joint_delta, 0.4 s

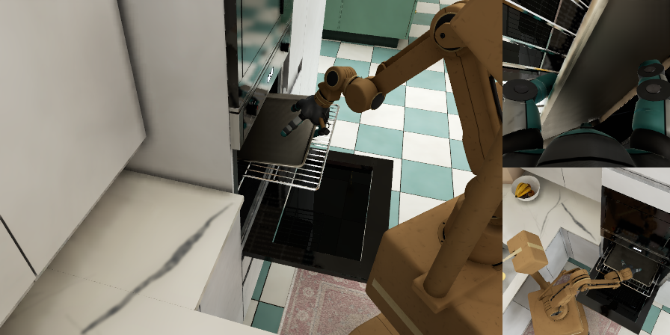R joints -6 36 142 18 69 -42, 620 129 49, 33 33 -88, 63 62 47, 116, tips 0 -47 119, 69 40 120, -69 40 120. Torso joints 92. Camera -274 791 874, 65 -35 -68, -47 -88 0

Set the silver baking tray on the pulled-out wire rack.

R510482502497513493503t500496500i500500500m500500500
